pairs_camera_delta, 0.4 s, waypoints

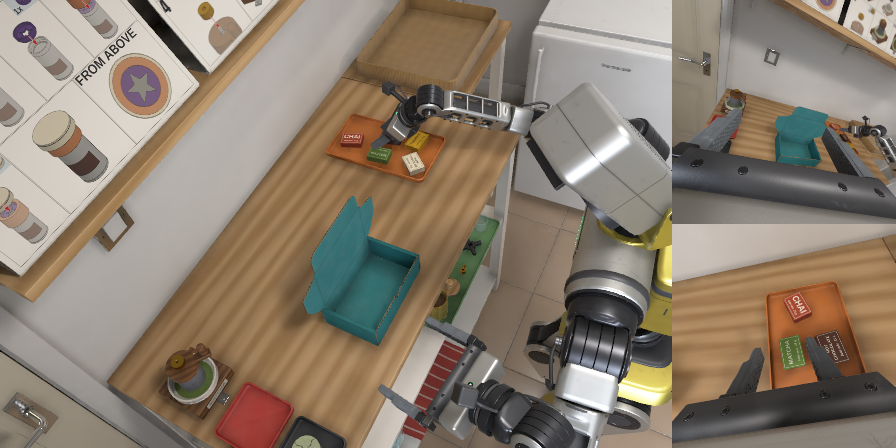R 119 -233 1543, -48 27 84, 42 -77 49, 58. L 110 196 854, -68 -32 66, 59 -77 25, 110. Base. Camera 1203, -16 -59 -79

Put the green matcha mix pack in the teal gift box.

R: position x=-1 y=+31 z=+63 rotation rx=-1.0 ry=+2.0 rz=-2.2 grip=-3 | base forward=+0 left=+0 turn_left=+0.0
